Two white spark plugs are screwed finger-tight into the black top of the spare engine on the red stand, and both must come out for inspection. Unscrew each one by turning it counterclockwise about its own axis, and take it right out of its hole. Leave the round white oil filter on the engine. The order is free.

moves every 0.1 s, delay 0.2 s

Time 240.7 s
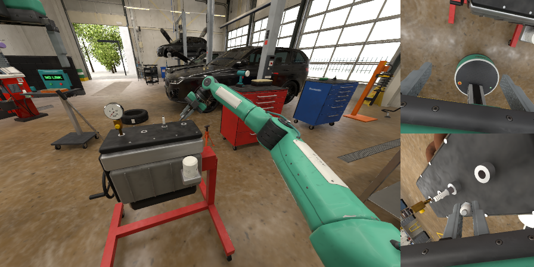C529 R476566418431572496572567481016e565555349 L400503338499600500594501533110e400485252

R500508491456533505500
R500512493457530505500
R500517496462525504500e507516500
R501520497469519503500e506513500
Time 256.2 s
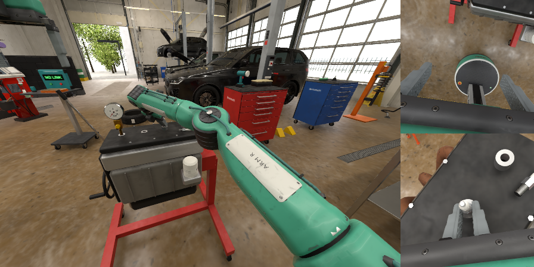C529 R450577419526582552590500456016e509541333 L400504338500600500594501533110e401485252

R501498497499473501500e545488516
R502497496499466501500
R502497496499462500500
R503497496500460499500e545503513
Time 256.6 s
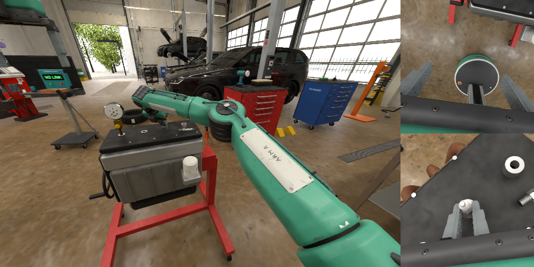C529 R450577418508582557599501486016e529536340 L400504338500600500594501533110e401485252

R503497496500459500500e539508512
R503497496499460500500e532515510
R503496496499460499500e525518507
R504496497500460499500
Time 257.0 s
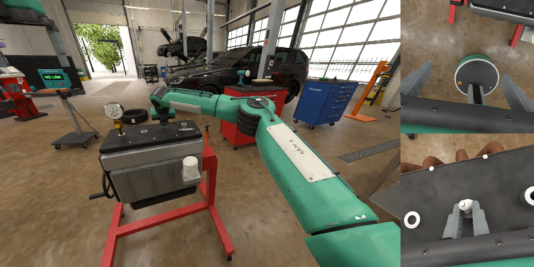C529 R450577418475582552590500543016e547539345 L400504338500600500594501533110e401485251

R504496497500460500500
R504496498500460500500
R504497498501461500500
R503498499501463500500
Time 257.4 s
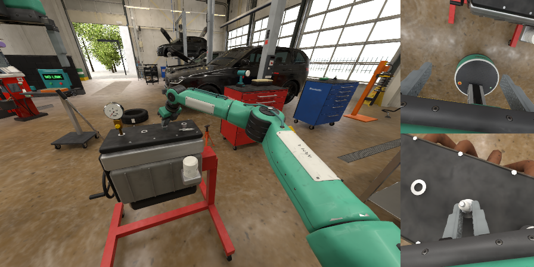C529 R450577418453582532557500582016e552546347 L400504338500600500594501533110e401485251

R503499499500470500500
R502499499500477500500 L501499498
R502500499501486500500
R502500499501493501500
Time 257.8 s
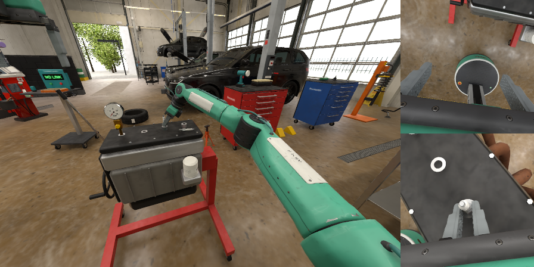C529 R450577418443582504508501600016e542552347 L401504338499600500594501533110e401485251

hold
R503500499500500500500 L502499499
hold
hold
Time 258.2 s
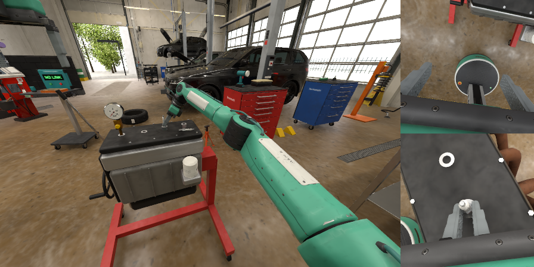C529 R449577418443582497494500600016e534552346 L400504338499600500594501533110e401485252

R503500499500503500521
R503499500500506500500
R504498500500516500500e524498505
R506496499500526499500
R506495498500537500500
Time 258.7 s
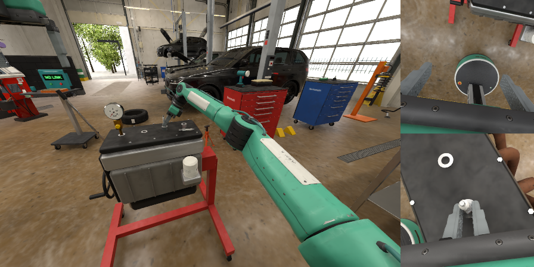C529 R450577418442582499498500600016e537552347 L400504338500600500594501533110e401485252

R504495496500544500500
R501497495500547500500e509476496 L500499498
R499498496499547500500e491473493
R498499497499549500500e474475491
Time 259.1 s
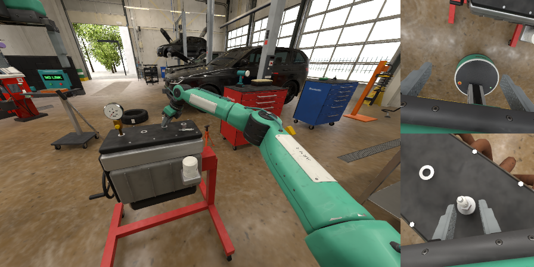C529 R451576418450582527546499589037e552548348 L400504338499600500594501533110e400485252

R498500498500552500500
R498500499500554500500
R498501500500553500500e431496482
R499503501500548500500
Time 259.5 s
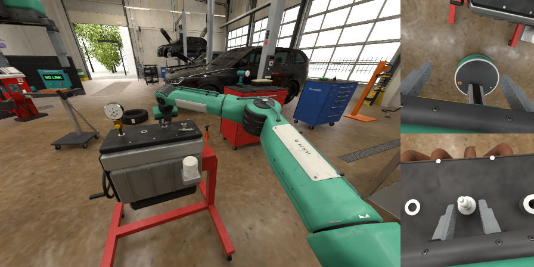C529 R451576417480582553593500536037e544536344 L400504338499600500594501533110e400485252

R500503502500539499500
R502503501500527500463
R502502499500515500500
R504501498500506500500
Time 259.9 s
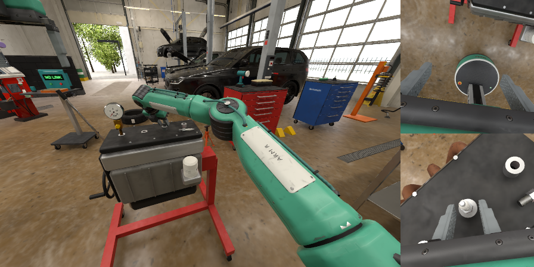C529 R450577419521582553593500464037e513539334 L400504338500600500594501533110e401485252

R501501498500500500500
R501500498499494500500
R501499497499486500500
R501499496499477500500
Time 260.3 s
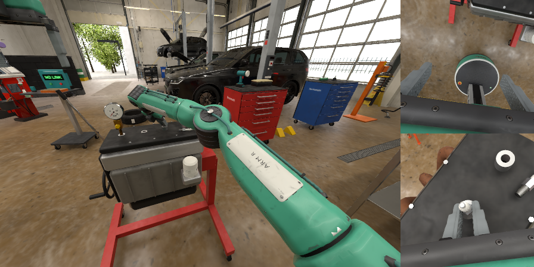C529 R450577419525582552590500456016e510540333 L400504338499600500594501533110e401485252

R501498495499469500500e547488516
R502497495499464500500e550492515
R502497495499461500500e548500514
R503497495499460500500e544506512
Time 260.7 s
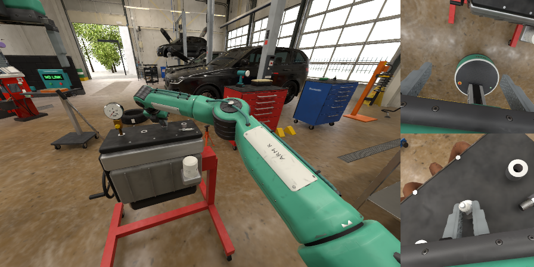C529 R450577419508582557599500486016e526536339 L400504338500600500594501533110e401485251

R503497495499459499500
R503496495499459499500
R504496495499460499500
R505496496500460500500
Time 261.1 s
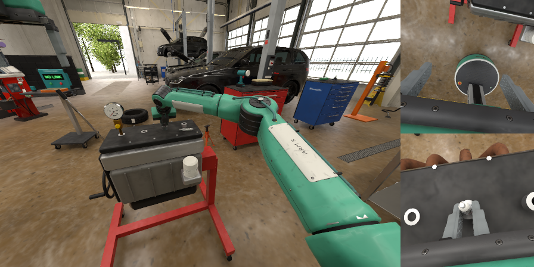C529 R450577418475582552590500543016e545537344 L400504338500600500594501533110e401485251

R505496496500459500500
R505496497500460500500e489519503
R504497498500461500500e475513499
R504498499500466500500
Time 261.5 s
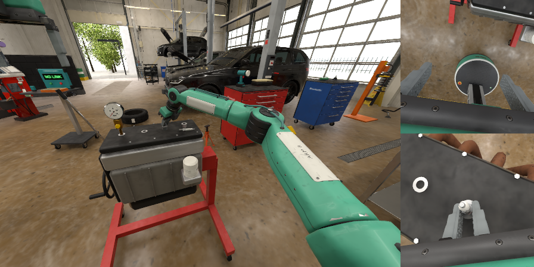C529 R450577418450582529551500586016e552547347 L401504338500600500594501533110e401485251

R503499499501473500500 L501499498
R503500499501482500500
R503500499501490500500
R504500499500497500521 L502499499
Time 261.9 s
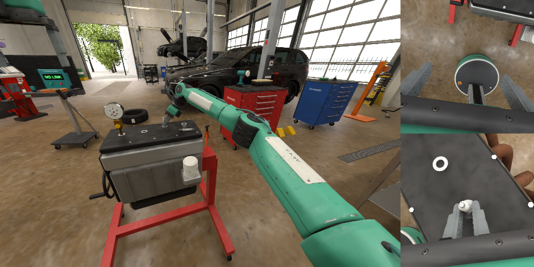C529 R450577418443582502504500600016e540551347 L400504338500600500594501533110e401485251

R504499500500502500500
R504498500500510500500
R504496498500520500500
R504496497501531500500 L501499499
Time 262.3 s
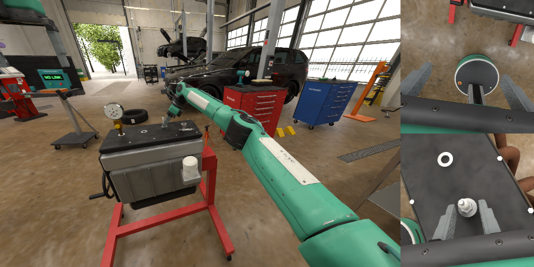C529 R450577419443582498497500600037e536551346 L400504338499600500594501533110e400485252

R503496496501540500500e534486501
R502496496500545500500e518477497
R500498496499547501500e501473494 L500500498
R498499497499548501500
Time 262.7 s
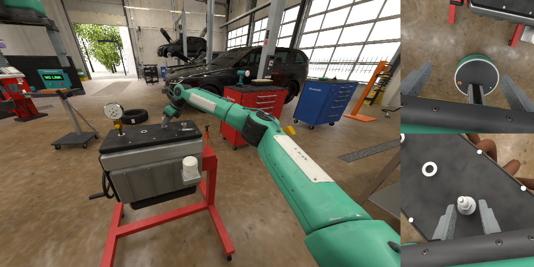C529 R451576418450582527546499589037e552545348 L400504338499600500594501533110e400485252

R498500498500550500500
R498499498500553499500 L500499499
R498500499500554500500e436491484
R499502500500552500500
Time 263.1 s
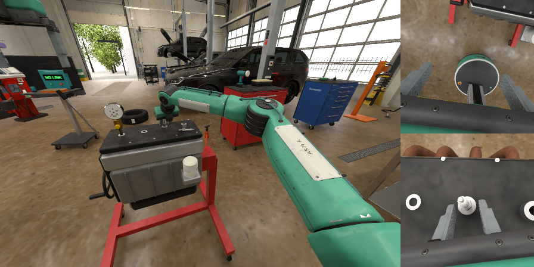C529 R451576418474582551589500545037e546537345 L400504338499600500594501533110e400485252

R500502502500544500500
R501503502500534500463
R502503500500521500500
R503501498500510500500
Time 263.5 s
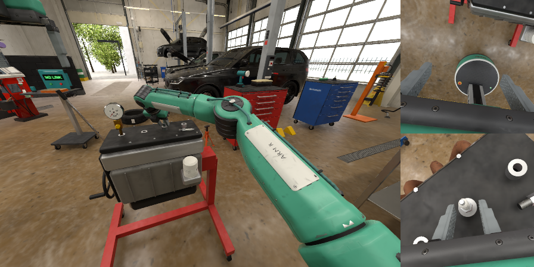C529 R450576418514582556597500475037e520536337 L400504338500600500594501533110e401485252

R502501498
R502501498499497500500 L502499499
R501500498499489500500
R501499497499482500500e531489511
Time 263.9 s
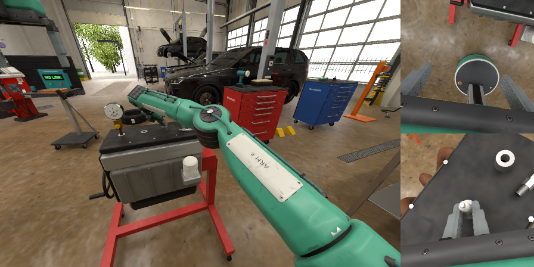C529 R450577419525582552590500456016e510540333 L400504338499600500594501533110e400485252

R501498496499473500500
R501497495499467500500
R502497495499462500500
R502497495499460500500e546502513
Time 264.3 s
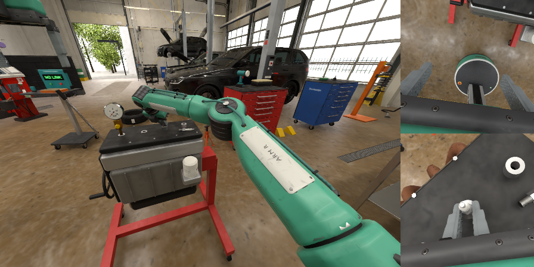C529 R450577419512582557598500480016e523536338 L400504338500600500594501533110e400485252

R503497495499460500500e541508511
R503497495499460499500e534515509
R504496495499460499500e527520508 L501499498
R504496496500459499500e516523508
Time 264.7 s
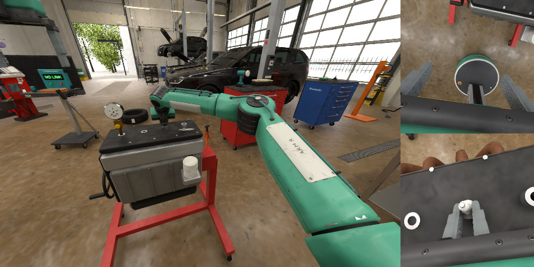C529 R450577418479581554593501536016e544536344 L400504338500600500594501533110e400485251

R505496496500459500500e507523507
R505496497500460500500
R505497498500461500500
R504498499500463500500
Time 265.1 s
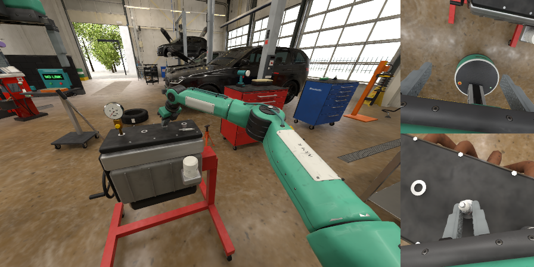C529 R450577418452582533557500582016e552544347 L400504338500600500594501533110e401485251

R503499499500470500500
R503499499501478500500
R503500499501486500500 L502499498
R503500499500493500500
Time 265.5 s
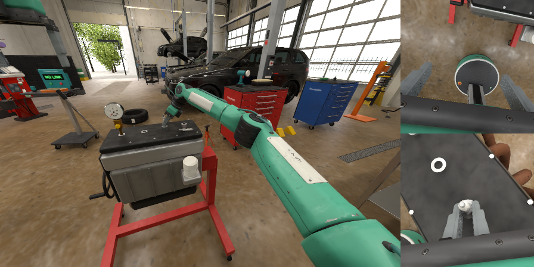C529 R450577418443582504508501600016e542551347 L400504338500600500594501533110e401485251

hold
hold
R504500499
hold
